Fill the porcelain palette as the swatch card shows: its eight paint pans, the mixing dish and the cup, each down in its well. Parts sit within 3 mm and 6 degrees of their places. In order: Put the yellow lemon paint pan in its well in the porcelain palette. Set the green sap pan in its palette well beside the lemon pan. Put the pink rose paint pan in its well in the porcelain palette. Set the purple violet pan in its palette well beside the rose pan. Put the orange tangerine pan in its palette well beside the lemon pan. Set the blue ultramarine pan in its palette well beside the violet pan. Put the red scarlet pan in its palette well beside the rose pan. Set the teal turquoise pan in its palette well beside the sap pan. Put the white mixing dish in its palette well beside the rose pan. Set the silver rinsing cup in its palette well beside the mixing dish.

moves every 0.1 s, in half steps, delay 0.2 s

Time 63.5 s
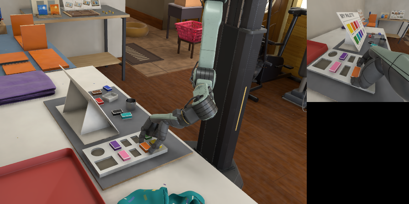C528 R508658463455584469443500582028t520524648i520589650m508554576r486552567e568623542

Rt500494500m500500507r500499507
Rt500501500m500499506
R499492502t500504500r500498505
R497478505t500504500m500500502
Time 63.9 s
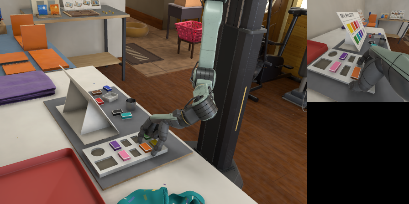C528 R508659463455584469443500582049t519508649i520599650m508553585r486550575e568623541

R489470519
R475474541499498502500
R462480564
R452486583498498503500
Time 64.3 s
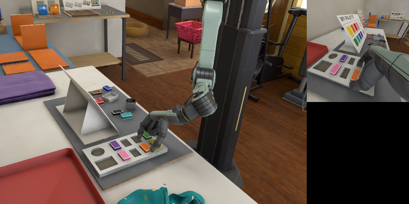C528 R507655465455584469443500582044t519512649i520599650m508553589r487548579e568623543

R447488592498498503500
R446492593498498503500
R447494592498498503500
R448496593500498504500
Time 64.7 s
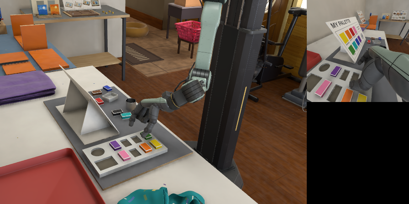C528 R497651482455583467442500581044t519513649i520599650m508553589r486548579e567630557

R450498594499498506500
R454498596497498505500
R455498596498498503500
R455500596498498503500
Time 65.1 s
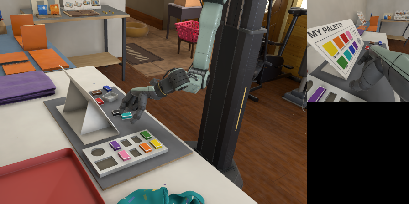C528 R486650502454581465439500580044t519513649i520599650m508553589r486548579e568634573

R455502596500498504500
R459502598500498504500
R461502599497498505500
R462502600497498505500
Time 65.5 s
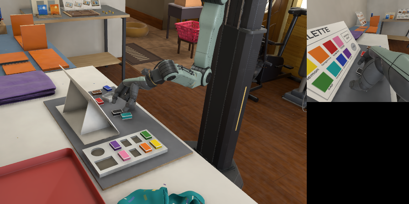C528 R476649523453580462437500578044t519513649i520599650m508553589r486548580e573636587

R465504600498498503500
R466506598498498503500
R468506594
R472506592500500504500
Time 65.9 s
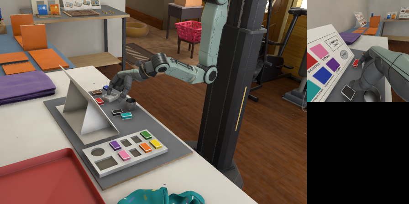C528 R467650545453578459435501576044t519513649i520599650m508553589r486548580e582636596

R473508590500498504500
R473510590498498503500
R474512588
R476512585499500502500
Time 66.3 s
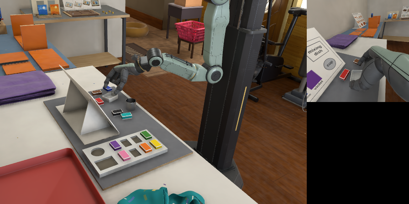C528 R461651566452576457433500574044t519513649i520599650m508553589r486548580e589636596

R477514579498500503500
R484518562
R488518542501500503500
R494512524
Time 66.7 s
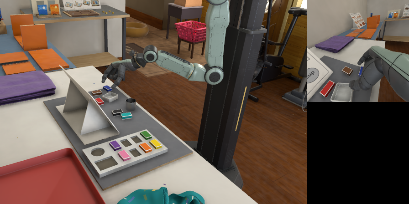C528 R456653584452575454432501573044t519513649i520599650m508553589r486548580e589636593

R497506510
R499504502
hold
hold
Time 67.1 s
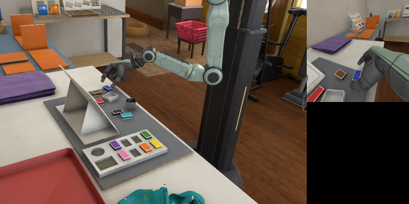C528 R454656590451574454432500573044t519513649i520599650m508553589r486548580e589636591

R500520500t500501500i500499500
R498536499t500505500i500495500
R500528500t500508500i500492500
R500512500t500511500i500490500
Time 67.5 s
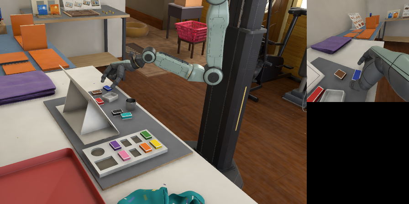C528 R454658590451574455432500573044t519513649i520599650m508553589r486548580e589636591

R500502500t500511500i500489500
Rt500505500i500498500
Ri500496500m500500499r500500499
Rt501506499i501492499m500500497r500501497
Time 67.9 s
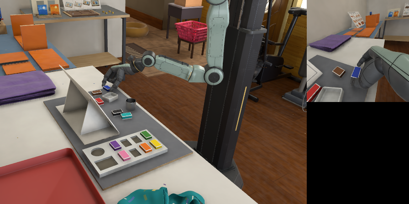C528 R454662590451574455432500573028t519523649i520589650m508553589r486548580e590636591

Rt501510498i502487498m500500496r500500496
R501498498t501511498i501489498m500500496
R502484497t501513498i501487498m500500496r500500497
R504470489m500500496r500500497
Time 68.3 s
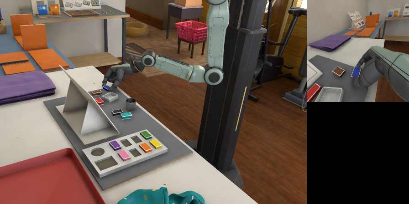C528 R454662590451574455432500573025t520526648i520586650m508553586r486549576e590636591

R510464466m500500496r500500497
R515466444500502500500i502487497m500500496r500501497
R521470425m500500496r500501497
R524472415498502499500
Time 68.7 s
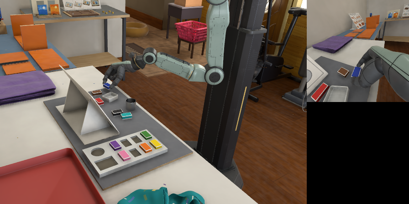C528 R455655585451574455432500574024t520526649i519586650m508553581r487548573e590636592

R526476412498504499500m500501497r500501497
R526480412
R526484409500502500500
R527486407r500502498
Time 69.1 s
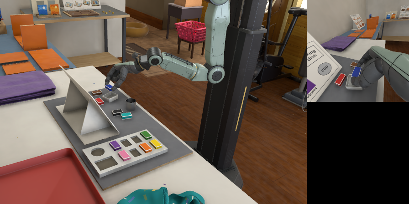C528 R461650567449574457435500576025t520526649i520585650m508553577r486550569e590636596

R526488404498500499500
R527490403498502499500
R528492401499502497500
R530494397499502497500
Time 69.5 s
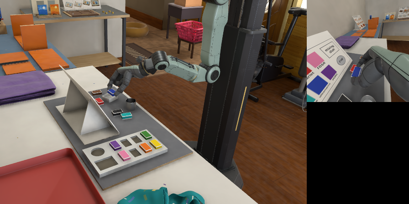C528 R467646546448574458437499577025t520526649i520585650m508554576r486552567e584636598

R531496396
R529496395499502497500
R529498395499502497500
R530502393499502497500
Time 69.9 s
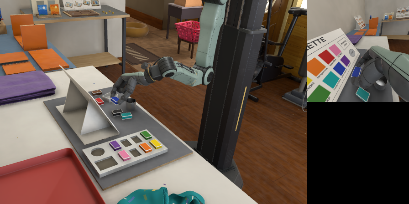C528 R474645524447574459439500579025t520526649i520585650m508554576r486552567e575637590

R531504396
R531506396500502500500
R530510397500502500500
R530514397499502497500
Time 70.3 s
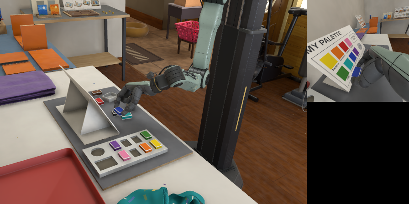C528 R480645501446574461441500581025t520526649i520585650m508554576r486552567e568635576

R529520402499502497500
R525526413
R519532433498500499500
R512532458
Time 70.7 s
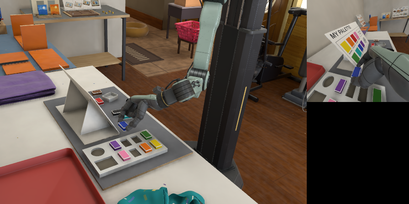C528 R487649479445574462443500582025t520526649i520585650m508554576r486552567e565630558

R507526479501500498500
R503516490
hold
R500502500
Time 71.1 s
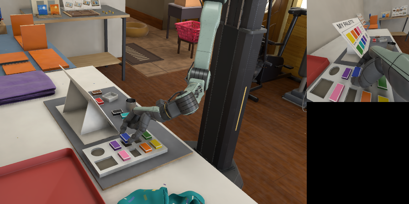C528 R489655471444574463444499583025t520526649i520585650m508554576r486552567e564627550

R499500502498500499500
hold
hold
R500504500
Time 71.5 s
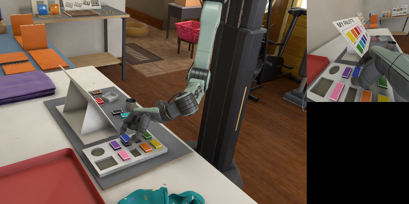C528 R489656471445574462444500583025t520526649i520585650m508554576r486552567e564627550

R500506500500498500500
R499508502
R499510502
R500510500
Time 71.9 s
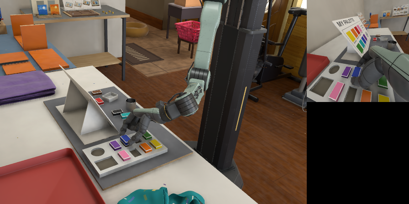C528 R489657471445575462443500582025t520526649i520585650m508554576r486552567e564627551

R500508500
R500504500
hold
hold
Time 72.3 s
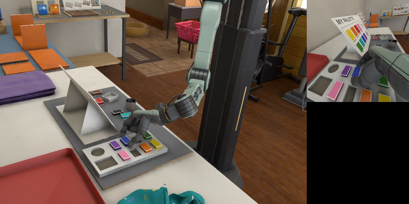C528 R489659471445574462443500582025t520526649i520585650m508554576r486552567e564627551

Rt500506499i501494499
Rt499500500i500500501
Rt500499500i500501500
Rt500499500
R500502500t500499500i500501499
Rt500499500
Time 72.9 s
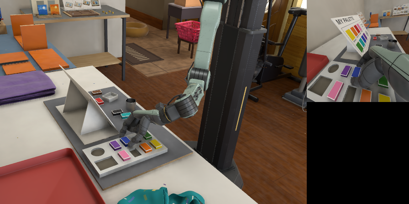C528 R489659471445574462443500582027t520524649i520587650m508554576r486552567e565627551

Rt500495500i500505500m500500501r500500501
Rt499490500i500510500m500499506r500498505
Rt499486500i500515500m500500507r500498506
Rt499487500i500513500m500500507r500499506
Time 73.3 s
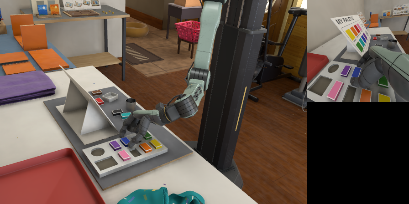C528 R489659471445574462443500582031t521522649i520589650m508554577r486552567e565627551

Rt498490499i499506500m500500507r500499507
Rt499500500i499499500m500499506r500499506
R500492500t500504500i500496500r500498505
R499478502
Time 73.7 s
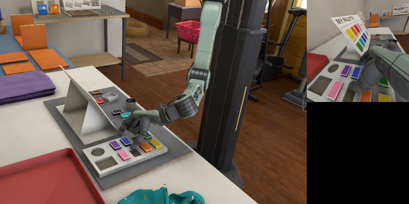C528 R489659471445575462443500582051t519508648i519603650m508553586r486550576e565627551

R495468518t500503500m500500501
R490470543501500498500t500502500
R485478567503500495500
R480482585505500496500
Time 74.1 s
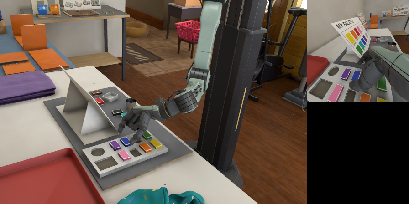C528 R488654473446575462443500582045t519512649i520599650m508552589r486548579e564628552

R475486594505500496500
R475490598505500496500
R473494597505502496500
R472496596505502496500
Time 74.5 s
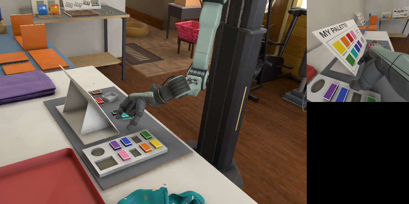C528 R484650492449578464442501582044t519513649i520599650m508552589r486548579e565632564

R470498595505500496500
R470498595505500496500
R468500594505500496500
R465502592505502496500
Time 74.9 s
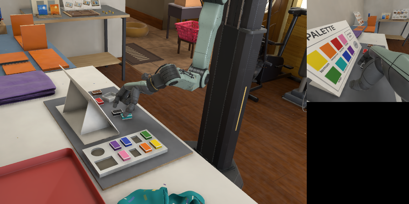C528 R478650514453581466442501582044t519513649i520599650m508553589r486548579e568635578

R461504590505502496500
R457506590505500496500
R451508587505500496500
R446510584505502496500
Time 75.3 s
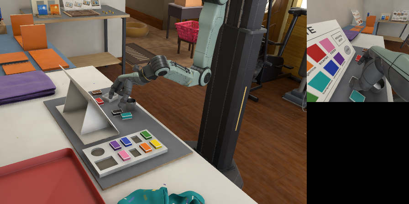C528 R470650535456584468442501581044t519513649i520599650m508553589r486548579e571636586

R441514568505502496500
R437518547
R442518525504500497500
R454514504
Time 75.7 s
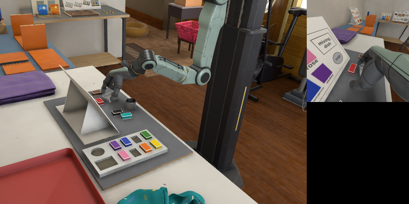C528 R458653551460587470442501581044t519513649i520599650m508553589r486548579e571636588

R472510493
R487506495502502501500
R495502497
hold
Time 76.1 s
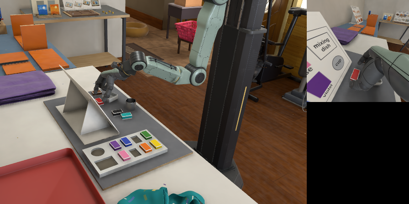C528 R449656553461587471442501581044t519513649i520599650m508553589r486548579e565636586

hold
hold
R501518498t500503500i500496500
R501534498t500507500i500493500
R500526500t500510500i500490500
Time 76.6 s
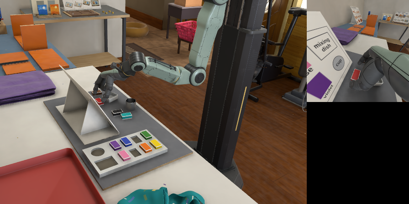C528 R449656553460587472442500582044t519513649i520599650m508553589r486548579e564636585

R500510500t500511500i500489500
Rt500510500i500490500
Rt500501500i500498500
Rt501504499i501494499m500500498r500501498
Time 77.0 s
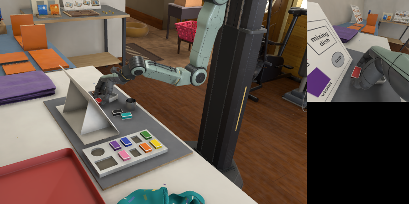C528 R449661552460587472442500582029t519522649i520589650m508553589r486548579e565636586

Rt501509498i501490498m500500496r500500496
Rt501511498i501489498
R502498501t500513498i501488498m500500496r500500497
R505488496i502487498m500500496r500500497
R509476489m500500496r500500497
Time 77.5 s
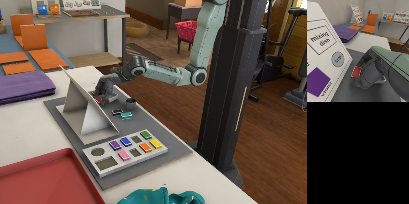C528 R449661552460587472442500582025t520525648i520586650m508553586r486548576e565636586

R521472471t501512498m500500496r500501497
R535474453m500500496r500501497
R547476437
R556478424m500500497r500501497
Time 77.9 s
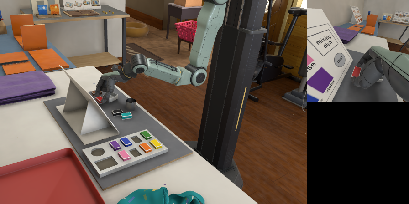C528 R452657549460587472442500582024t519526649i520585650m508553581r486549573e565636585

R559482418501500498500
R556486417m500501498r500501498
R555488414t502513498m500501498r500501498
R555488414
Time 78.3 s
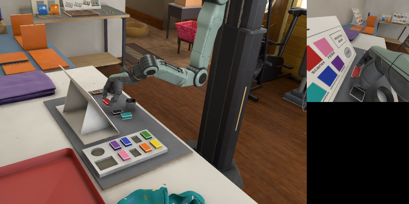C528 R463652534460587472443500582024t519526649i520585650m508553577r486550569e565635582

R551490412498500499500
R550492411
R546492409
R544494408
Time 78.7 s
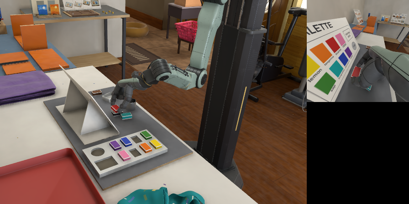C528 R475650515460587472443500582025t520526649i520585650m508554576r486551567e564634574

R544496405
R541498406
R537500404
R535502405
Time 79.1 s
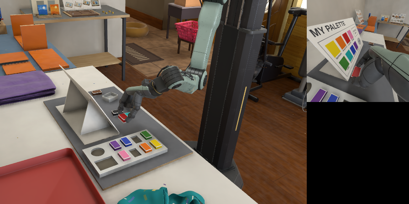C528 R485649495460587473443500582025t520526649i520585650m508554576r486551567e562631561

R532506406500500500500
R531510407
R527514414499500497500
R522518428
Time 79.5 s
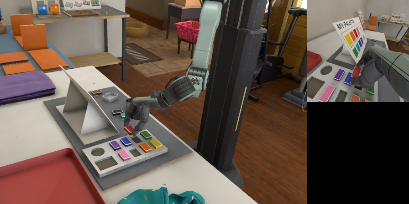C528 R493649474459587473444499583025t520526649i520585650m508554576r486551567e562624545

R516520451
R508520473
R505514487
R502506497
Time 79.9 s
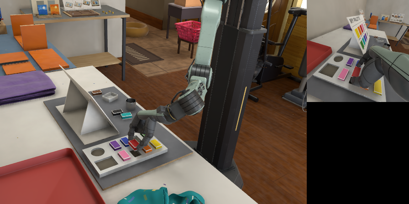C528 R498653458460588474444499583025t520526649i520585650m508554576r486551567e562616533

R500502500
hold
hold
R500504500
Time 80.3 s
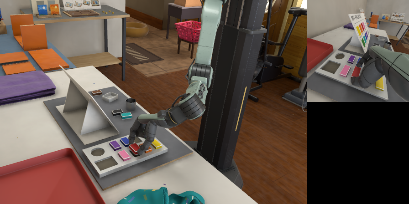C528 R498655456460588473444500583025t520526649i520585650m508554576r486551567e562615532

R497506501
R497508501
R500510500
R500510500
R500510500
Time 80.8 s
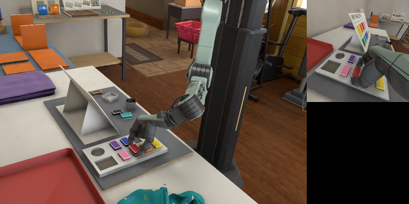C528 R498657456460588473444500583025t520526649i520585650m508554576r486551567e562615532

hold
hold
hold
Rt500509498i501491498
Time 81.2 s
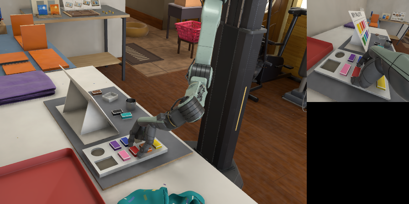C528 R498658456460588473444500583025t520526649i520585650m508554576r486551567e562616532

Rt500503500i500497500
Rt500499500i500501500
hold
Rt500499500i500501500
Rt500499500i500501500
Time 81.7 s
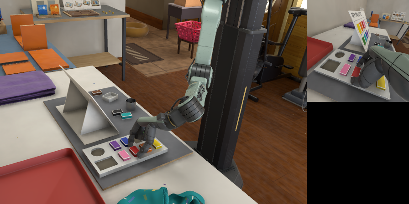C528 R498658456460588473444500583026t520525649i520587650m508554576r486551567e562616532

Rt500497500i500503500
Rt500496500
R500502500i500503500
Rt499497500i500503500
R500500500
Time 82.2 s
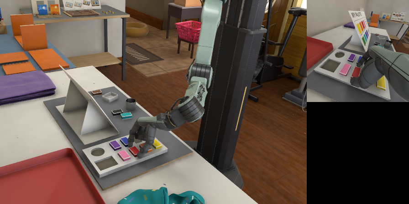C528 R498658456460588473444500583029t521523649i520589650m508554576r486551567e562616532

R500490500t499498500
R500478500
R500480500t500501500i500499500m500499505r500498504
R500490500t499502500m500499507r500497507
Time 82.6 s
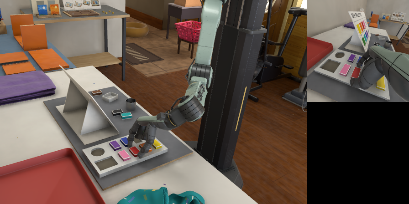C528 R498657456461588473443500583033t520520649i520591650m508554576r486551567e562616532

Ri499499500m500501508r500498509
Rm500500507r500499507
Rm500500507r500500505
Rr500500503
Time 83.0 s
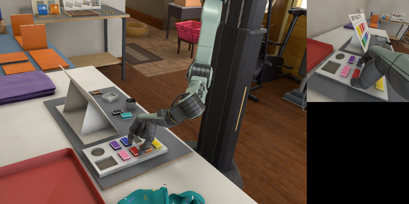C528 R498655456460588473443500583031t519521649i520591650m508553583r486548575e562615532

R499498502t500498500i500502500
R498490508500496500500t500495500i500505500r500500501
R495484518499490502500t500492500i500508500
R492484530499484502500
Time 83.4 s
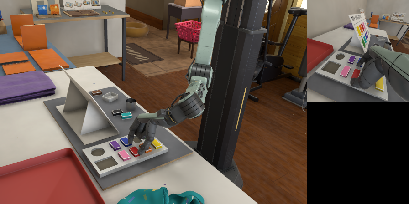C528 R498655457461588473443500582032t519521649i519591650m508553589r486548579e562615532

R491486541499478502500m500500501
R487490552498472503500
R485492560498468503500
R486494563496466503500
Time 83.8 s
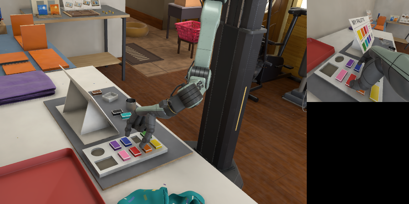C528 R497651463464587466432500573043t519514649i519599650m508553589r486548579e563622541

R486496563496466503500
R484498562496464503500
R484498562496464503500
R484500562496466503500
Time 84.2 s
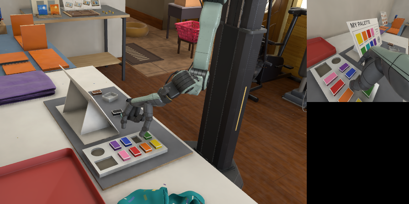C528 R494650477473586456415500553043t519514649i519599650m508553590r486548579e565631562

R484500562496466503500
R484502562496466503500
R484502562497466501500
R485504560497466501500
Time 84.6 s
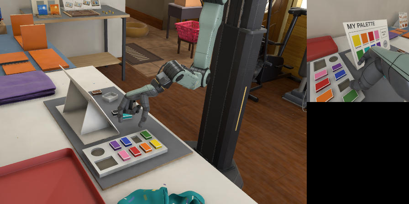C528 R491650490485584448404500528043t519514649i519599650m508553590r486548579e570636581

R485506560497466501500
R485506560497468501500
R484506557496468500500
R485508556496468500500
